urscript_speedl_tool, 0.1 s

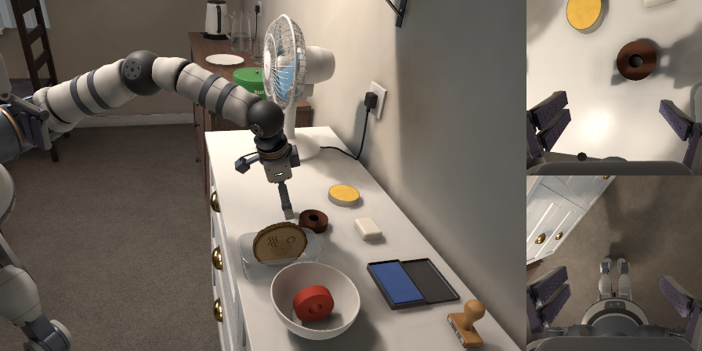R -353 279 461, 0 100 0, -54 0 -84, 120. L 76 499 739, 25 92 29, 13 27 -95, 120. Camera 1371, 3 52 85, 100 -5 0

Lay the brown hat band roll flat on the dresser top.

speedl(in_tool([0.000, 0.000, 0.000, 0.00, 0.00, 0.00]), a=5) # right
rq_move(0) # right
speedl(in_tool([0.092, 0.066, -0.020, -0.37, 0.29, -0.55]), a=5) # left
rq_move(0) # left
